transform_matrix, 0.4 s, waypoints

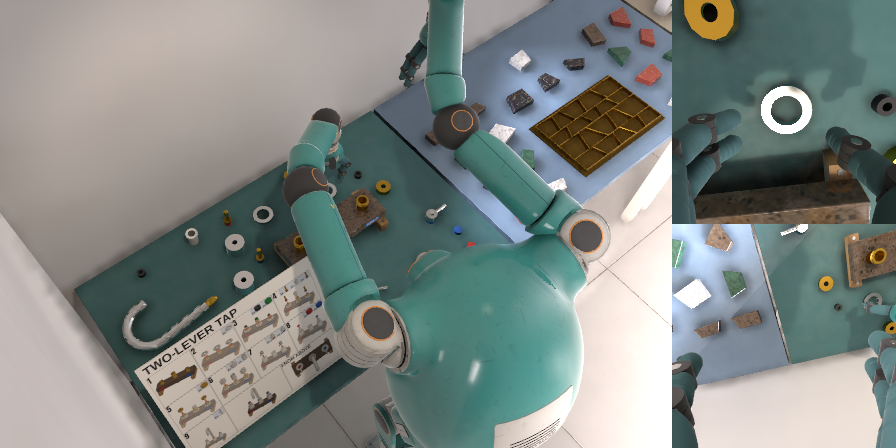R 570 -213 384, 0 0 -100, 0 100 0, 126, tips 0 -75 146, 12 74 147, -12 74 147. L 594 55 62, 0 1 -100, 0 -100 -1, 66, tips 0 42 146, 12 -41 147, -12 -41 147. Base. Camera -359 510 1545, 47 -24 -85, -44 -90 1
right matrix: -1.000 0.000 0.002 0.570 0.000 1.000 -0.002 -0.213 -0.002 -0.002 -1.000 0.384; gripper: 0.126; thumb: 0.000 -0.075 0.146; index: 0.012 0.074 0.147; middle: -0.012 0.074 0.147
left matrix: 1.000 0.001 -0.002 0.594 0.001 -1.000 0.006 0.055 -0.002 -0.006 -1.000 0.062; gripper: 0.066; thumb: 0.000 0.042 0.146; index: 0.012 -0.041 0.147; middle: -0.012 -0.041 0.147
base: 0.000 0.000 0.000

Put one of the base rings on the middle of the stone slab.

right matrix: -1.000 0.000 0.001 0.570 0.000 1.000 -0.001 -0.213 -0.001 -0.001 -1.000 0.384
left matrix: 1.000 0.001 0.002 0.594 0.001 -1.000 0.003 0.053 0.002 -0.003 -1.000 0.053; gripper: 0.065; thumb: 0.000 0.040 0.146; index: 0.012 -0.039 0.147; middle: -0.012 -0.039 0.147
